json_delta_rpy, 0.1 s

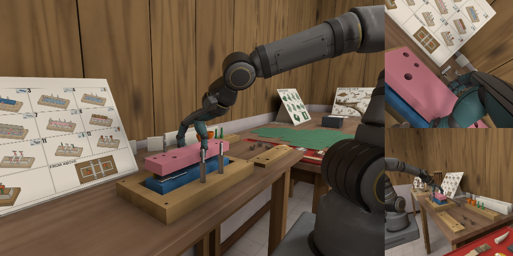R 387 86 85, 3 3 -100, 100 0 3, 51, tips 13 7 105, 20 70 105, 5 71 105. Base. Camera 31 473 238, 67 -72 -18, -74 -68 -1

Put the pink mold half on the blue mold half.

{"arm": {"position": {"x": 0.0, "y": 0.0, "z": -2.5}, "rotation": {"roll": 0.2, "pitch": 0.2, "yaw": 0.0}, "grip": 0.44}}
